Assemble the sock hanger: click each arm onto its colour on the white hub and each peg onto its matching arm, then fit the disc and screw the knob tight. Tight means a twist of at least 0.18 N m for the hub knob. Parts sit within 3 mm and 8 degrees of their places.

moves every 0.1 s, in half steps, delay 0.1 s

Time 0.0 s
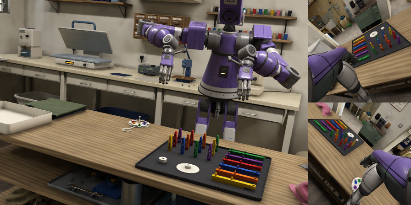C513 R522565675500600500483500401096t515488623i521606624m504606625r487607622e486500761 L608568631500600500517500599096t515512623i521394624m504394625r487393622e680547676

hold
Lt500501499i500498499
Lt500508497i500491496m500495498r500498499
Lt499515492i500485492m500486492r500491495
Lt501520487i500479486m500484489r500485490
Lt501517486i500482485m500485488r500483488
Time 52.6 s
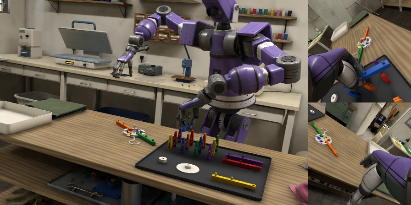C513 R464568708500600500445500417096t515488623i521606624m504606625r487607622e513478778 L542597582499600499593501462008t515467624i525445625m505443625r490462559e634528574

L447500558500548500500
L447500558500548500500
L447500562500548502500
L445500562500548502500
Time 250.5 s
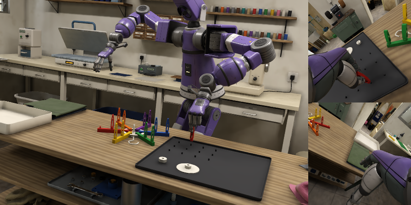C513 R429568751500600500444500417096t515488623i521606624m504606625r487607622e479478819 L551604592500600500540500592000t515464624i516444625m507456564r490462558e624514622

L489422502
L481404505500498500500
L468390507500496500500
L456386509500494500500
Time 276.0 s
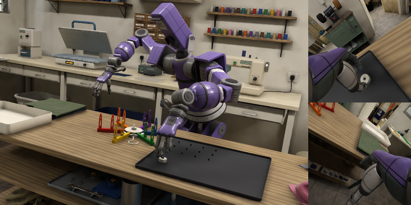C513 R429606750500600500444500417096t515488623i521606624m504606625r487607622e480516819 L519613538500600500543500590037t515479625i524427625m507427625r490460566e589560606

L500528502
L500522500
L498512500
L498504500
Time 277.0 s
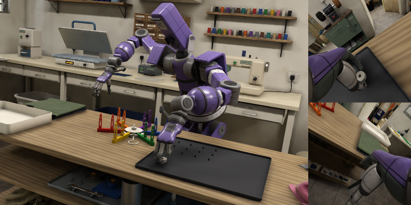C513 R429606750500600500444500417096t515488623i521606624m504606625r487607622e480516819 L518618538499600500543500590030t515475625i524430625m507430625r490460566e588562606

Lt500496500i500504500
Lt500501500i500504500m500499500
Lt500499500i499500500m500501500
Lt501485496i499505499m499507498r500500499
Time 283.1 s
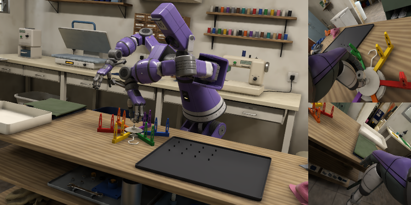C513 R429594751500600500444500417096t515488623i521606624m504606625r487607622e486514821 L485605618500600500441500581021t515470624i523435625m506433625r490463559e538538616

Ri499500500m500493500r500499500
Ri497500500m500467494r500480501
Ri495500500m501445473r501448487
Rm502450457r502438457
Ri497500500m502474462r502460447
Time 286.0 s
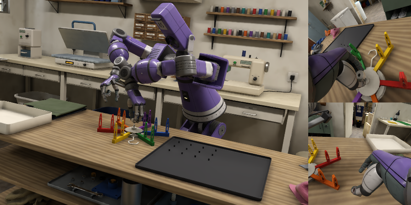C513 R454597664524591466418501442028t515517624i515576625m506543575r490540566e444521760 L485605618500600500441500581021t515470624i523435625m506433625r490463559e538538616

R526564480496504497500
R512552492
R504530499498500500500
hold
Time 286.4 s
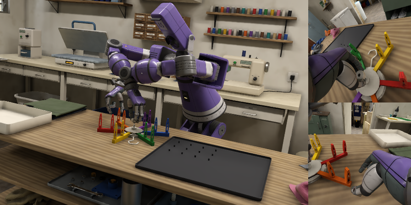C513 R460609658525589463416501445028t515517624i515576625m506543575r490540566e440536752 L485605618500600500441500581021t515470624i523435625m506433625r490463559e538538616

hold
R500500500
R500504498t500503500i500498500
R504514490t500505500i500495500
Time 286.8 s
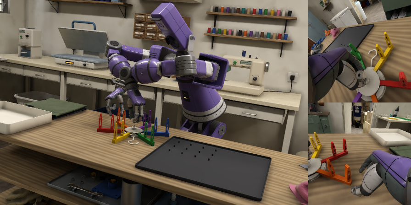C513 R460611658525589462416500445028t515517624i515576625m506543575r490540566e440537752 L485605618500600500441500581021t515470624i523435625m506433625r490463559e538538616

R509524483
R514532480t500504500i500495500
R514534478t500504500i500495500
R511528484t500504500
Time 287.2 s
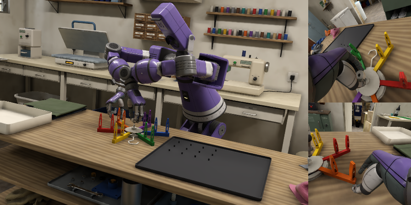C513 R462616654525589462416500445020t516522625i515571625m506543575r490540566e440540748 L485605618500600500441500581021t515470624i523435625m506433625r490463559e538538616

R508518489t500504500i500495500e500526490
R503508494t500505500i500495500e498516500
Rt499505500i500495500
Rt499505500i500495500
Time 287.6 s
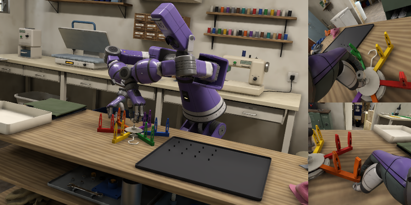C513 R463620652525589462416500445011t516528625i515565625m506543575r490540566e440545744 L485605618500600500441500581021t515470624i523435625m506433625r490463559e538538616

Rt499505500i500495500
Rt500505500i500495500
Rt500505500i500495500
Rt500501500
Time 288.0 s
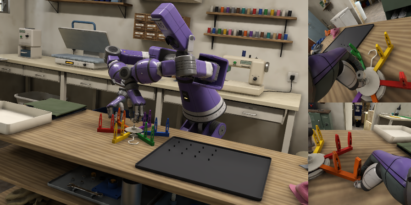C513 R463620652525589462416500445003t515533625i516560626m506543575r490540566e440545744 L485605618500600500441500581021t515470624i523435625m506433625r490463559e538538616

Rt501505498i501494498m500500499
Rt501511496i502489496m500500497r500500497
Rt501516494i502486494
Rt501515495i502487495m500500497r500500497
Rt501515495i502486495m500500497r500500497
Rm500500497
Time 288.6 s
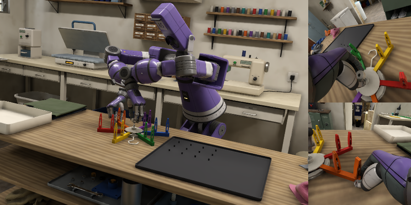C513 R463620652525589462416500445001t515534624i516558625m506544572r490540563e440545744 L485605618500600500441500581021t515470624i523435625m506433625r490463559e538538616

Rm500500497r500500497
Rm500500497r500498499
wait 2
Rr501498500
hold
Rr500498501
hold
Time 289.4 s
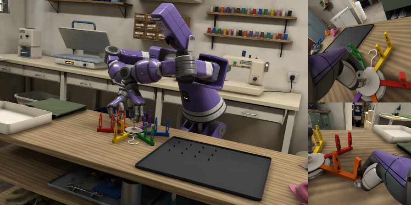C513 R463620652525589462416500445001t515534624i516558625m506544567r490536561e440545744 L485605618500600500441500581021t515470624i523435625m506433625r490463559e538538616

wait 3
L500506500502500500500
L500512500e498494502
L500512500e495490503
L500508502e493490507
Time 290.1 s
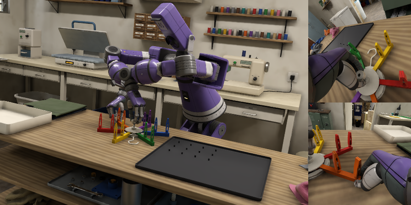C513 R463620652525589462416500445001t515534624i516558625m506544567r490536561e440545744 L485607618500600501441499581021t515470624i523435625m506433625r490463559e538538616

L500510500e495498503
L500508500e498500502
L500506500
hold
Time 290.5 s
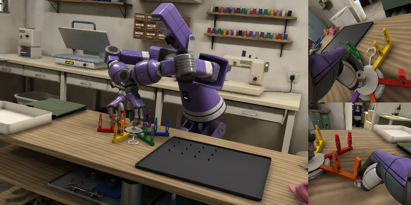C513 R463620652525589462416500445001t515534624i516558625m506544567r490536561e440545744 L485609618500600501441499581021t515470624i523435625m506433625r490463559e537537617

hold
L500504500
L502506500
L502508500
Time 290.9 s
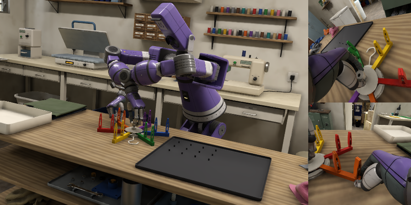C513 R463620652525589462416500445001t515534624i516558625m506544567r490536561e440545744 L485609618500600501441499581021t515470624i523435625m506433625r490463559e537538617

L500508500
hold
L500506500
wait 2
L500508500500512498500
L500508502500526498500
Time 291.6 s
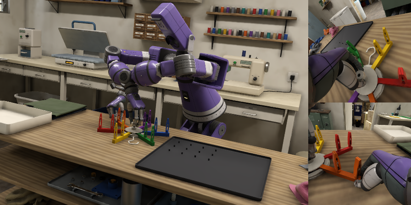C513 R463620652525589462416500445001t515534624i516558625m506544567r490536561e440545744 L485610618500600500441499581021t515470624i523435625m506433625r490463559e537538617

L500508502502546500500
L500508502502564500500e538484482
L502508502502578500500e546484480
L502508502500582500500e557488475
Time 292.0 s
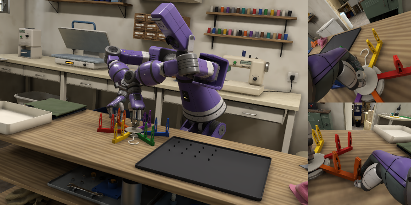C513 R463620652525589462416500445001t515534624i516558625m506544567r490536561e440545744 L485610618500600501469500595021t515470624i523435625m506434625r490463559e542536614

L502508502500586500500e565488475
L502508502502584500500e571494476
L502508500502584500500e577500477
L502508500500586500500e576504481
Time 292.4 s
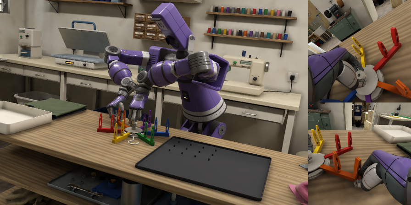C513 R463620652525589462416500445001t515534624i516558625m506544567r490536561e440545744 L486610619500600500529500596021t514470624i523436625m506434625r490463559e555533610

L502508500500584500500
L504508501502586498500e582524484
L504508501502584498500
L504510501502584500500
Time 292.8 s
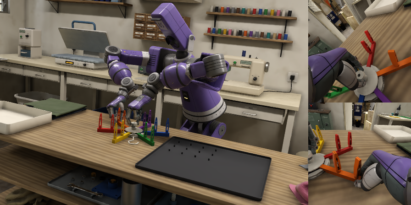C513 R463620652525589462416500445001t515534624i516558625m506544567r490536561e440545744 L486610619501600500580499560021t515470624i523436624m506434625r490463559e571535606

L504510501500578500500
L504510501500570500500
L502508498502564498500
L502508498502562498500e503522496
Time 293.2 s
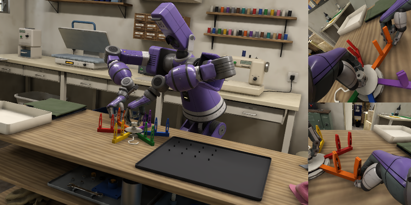C513 R463620652525589462416500445001t515534624i516558625m506544567r490536561e440545744 L486610619501600499600499507021t514470624i523436624m506434625r490463559e579535606

L502510498500562500500e506554491
L502510498500568500500e497568493
L502508498502578498500e476552496
L502508498502584498500e458540499
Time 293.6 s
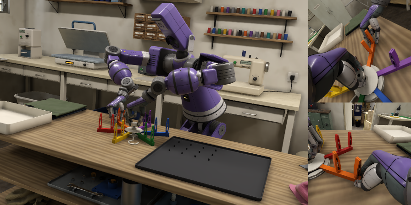C513 R463620652525589462416500445001t515534624i516558625m506544567r490536561e440545744 L487610618500600498592499462021t515470624i523436624m506434625r490463559e579543605

L500510498502586500500e443528502
L500508498500584500500e430518506
L500508498500584500500e421514511
L500510498500584498500
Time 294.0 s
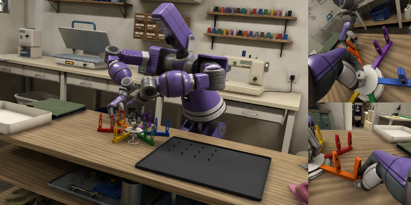C513 R463620652525589462416500445001t515534624i516558625m506544567r490536561e440545744 L487610618499600499552500415021t515470624i523436624m506434625r490463559e568549605

L498508498500584498500
L498508498498584498500
L498508498498586500500e420498529
L498508500500582498500e423492533
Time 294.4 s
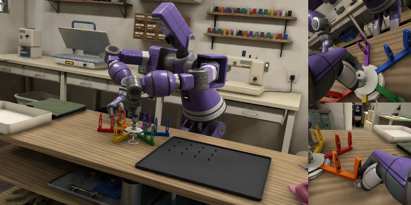C513 R463620652525589462416500445001t515534624i516558625m506544567r490536561e440545744 L487610617499600500493500400021t515470624i523436624m506434625r490463559e551551609

L498508500498576498500e436496532
L498508500498562498500e455500527
L498508500498542500500e469500517
L498508500500524500500
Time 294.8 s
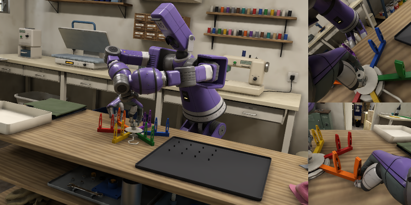C513 R463620652525589462416500445001t515534624i516558625m506544567r490536561e440545744 L486610617499600500442499418021t515470624i523436624m506434625r490463559e538550615

hold
L500508500
hold
Lt502478492
L500506500t501489497i499505499m500506498
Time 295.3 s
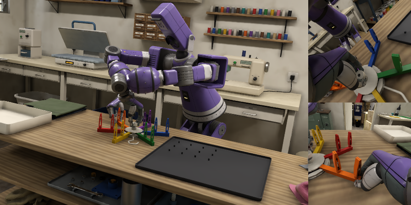C513 R463620652525589462416500445001t515534624i516558625m506544567r490536561e440545744 L486610617499600500434499425022t515471624i523435625m506434625r490463559e536549616

L500504500t500501500i500499500m500500501
L500502500m500499500
L500502500500498500500t500501500i500498500m500498500
L498500502498492498500t500501500i500498500m500498500
L497498504498482498500t500503500i500497500m500497500
L499498504500460498500t500506500i500495500m500496500r500499503
L502498502500436500500i500497501m500498500r500499504
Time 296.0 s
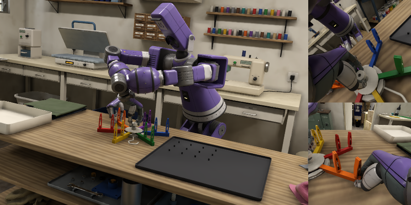C513 R463620652525589462416500445001t515534624i516558625m506544567r490536561e440545744 L486610618500600500439500421028t516474625i523432625m506431625r490463559e537549616

L500500500500416500500t500502500m500499500r500498505e562498468
L500500500500400500500r500498504
L500498500500392502500e600490462
L502498498502390502500r500499502
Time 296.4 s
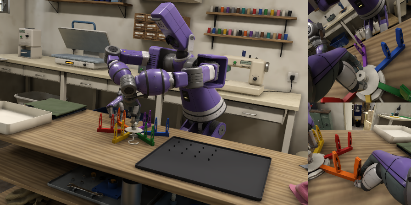C513 R463620652525589462416500445001t515534624i516558625m506544567r490536561e440545744 L486610618501600499494499400035t515478625i523429626m506429625r490461564e549550610

L502498498502390502500i500499500
L502500500502390502500e596478486
L500498502500400502500
L500498500500412502500e553458499
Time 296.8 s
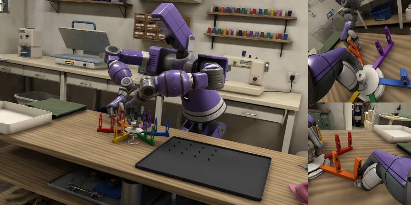C513 R463620652525589462416500445001t515534624i516558625m506544567r490536561e440545744 L486610618502600500568499427035t515478625i523429626m506429625r490460566e571546605

L500500500500424502500
L502500500500432502500
L502500502502434502500e518478503
L499498504502436502500e510506500
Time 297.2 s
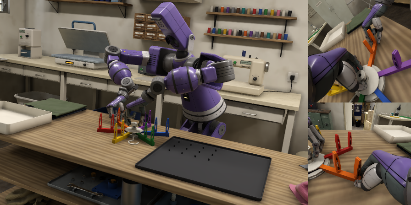C513 R463620652525589462416500445001t515534624i516558625m506544567r490536561e440545744 L486610618501600500597499477035t515478625i523428626m506429625r490460566e579538605

L500500502500434500500e507530495
L500500498500422500500
L498500498500412500500
L496498499498400502500
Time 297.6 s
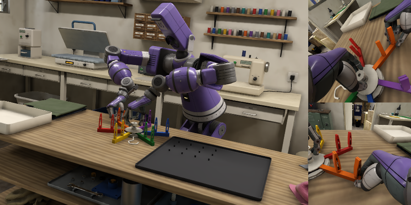C513 R463620652525589462416500445001t515534624i516558625m506544567r490536561e440545744 L487610618501600501596499529035t515478625i523428626m506429625r490460566e580541605

L498498500498394502500e420500505
L498500500500390500500
L498500500500392498500
L500500500498392498500e396508527
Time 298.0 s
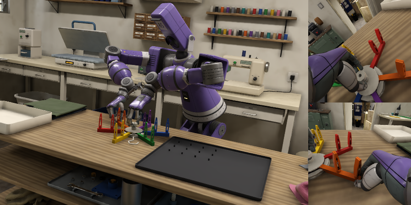C513 R463620652525589462416500445001t515534624i516558625m506544567r490536561e440545744 L486610618499600501549500587035t515478625i523428626m506429625r490460566e565543606

L500502502498392498500
L500500502500400498500e419492533
L502502502501414496500e429462536
L500498500498434498500e444458533
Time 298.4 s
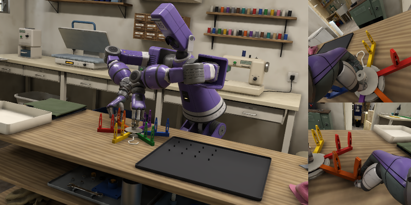C513 R463620652525589462416500445001t515534624i516558625m506544567r490536561e440545744 L486610618498600501473499596035t515478625i523428626m506429625r490460566e546544611

L500500502500458498500e468474521
L500498500500478500500
hold
hold
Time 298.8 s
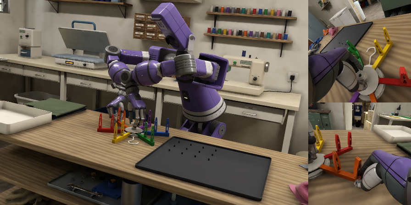C513 R463620652525589462416500445001t515534624i516558625m506544567r490536561e440545744 L486610618499600500441500581035t515478625i523428626m506429625r490460566e538538616

hold
L500498500500502498500t500495500i500505500m500504500
Lt500494500i500506500m500505500
L500498498502502498500i500506500m500505500
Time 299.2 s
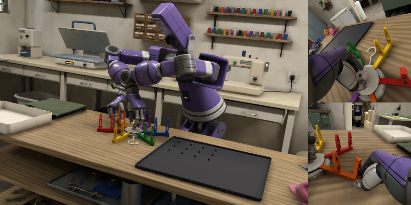C513 R463620652525589462416500445001t515534624i516558625m506544567r490536561e440545744 L486610618500600500442500581030t515476625i523431626m506431625r490460566e538538616

Lt500495500i500506500m500505500
Lt499500500i500501500m500505500
L500500500500502500500m500502500
L498502502500510500500t501486496i499508498m500505498r500500499
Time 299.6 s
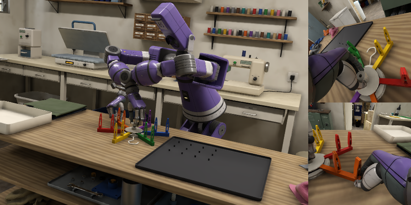C513 R463620652525589462416500445001t515534624i516558625m506544567r490536561e440545744 L486610618500600501442500582025t515474625i524434626m506435626r490460566e538538616

L498504502500522500500t503473491i498515495m499510495r500500497
L500506500500544500500t503474491m499511495e520488491
L500506500500564500500i498515495r500500497
L500506500500576500500t503472489i498517494m500512495r500500497
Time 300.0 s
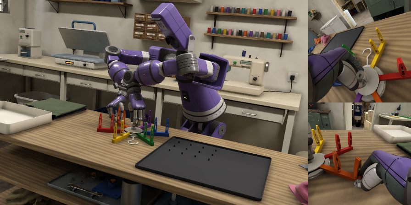C513 R463620652525589462416500445001t515534624i516558625m506544567r490536561e440545744 L486610618501600500463500593021t515471624i523435626m506437625r490460563e540536615

L500506500500580500500t503469488i498518494m500513495r500500497e555488477
L502506500500584500500t504466486i498520493m500515494r500500497
L502506500502586500500r500499497e573492476
L502506500502584500500m499515493
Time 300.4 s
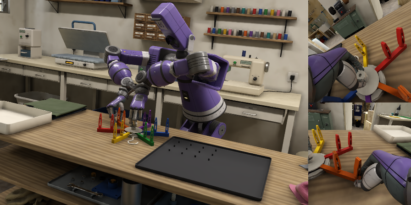C513 R463620652525589462416500445001t515534624i516558625m506544567r490536561e440545744 L486610618500600499523500597020t515471624i524436626m506437625r490459560e551534611

L500506500500584500500r500499498e574502482
L502506502500584500500
L502506502502586500500r500499498e580524485
L502506500502584498500
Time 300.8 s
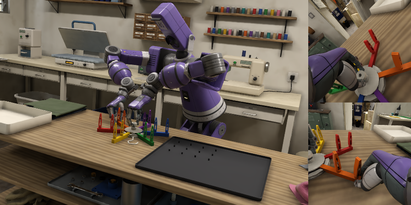C513 R463620652525589462416500445001t515534624i516558625m506544567r490536561e440545744 L486610618500600499576500565020t514471624i525436626m506437625r490458557e567533607

L502508500500582498500e550522494
L502508500500578500500
L504508501502572500500t506466486r500499500
L504508501502566500500
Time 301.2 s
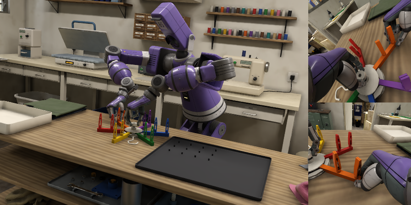C513 R463620652525589462416500445001t515534624i516558625m506544567r490536561e440545744 L486610618500600499599500512020t514471624i525436626m506437624r490457556e579537605

L500508500502564500500e503526496
Re500504500 L500508500500562498500e499550494
L502506498500570498500e485552495
L502508500502578498500
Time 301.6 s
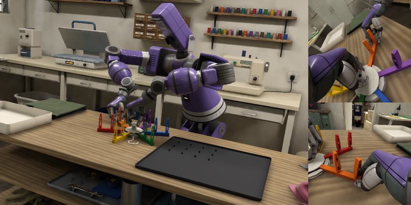C513 R463620652525589462416500445001t515534624i516558625m506544567r490536561e440545744 L486610618500600499594499465020t515471624i525436626m506437624r490457556e579541605

L502508500502582500500
L502506500502584500500t506465485i496520492m500513494
L500508500500584498500
L500508500500586498500e419512512
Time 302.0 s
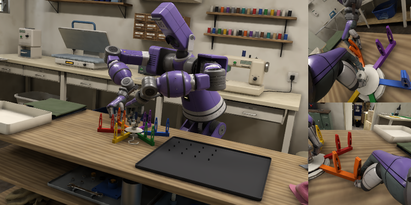C513 R463620652525589462416500445001t515534624i516558625m506544567r490536561e440545744 L486610618499600499557500418020t515471624i525436626m506437624r490457556e571549605

L502506500500584498500e420508517
L502506500500584498500
L502506500500584498500e416502528
L500508500500584498500
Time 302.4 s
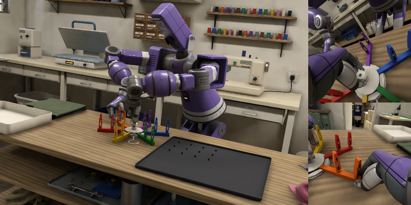C513 R463620652525589462416500445001t515534624i516558625m506544567r490536561e440545744 L486610618499600500497500400020t516471624i525436625m506437624r490457556e554551608

L500506500500580498500e427494534
L502506500500576498500
L502506500498558498500
L500506498498538498500
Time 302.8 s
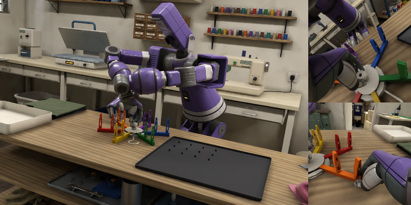C513 R463620652525589462416500445001t515534624i516558625m506544567r490536561e440545744 L486610618499600501444500417020t516471624i525436625m506438624r490457556e539550615

L500506498500520500500
hold
hold
L502504498t503471489i496519494m500511496
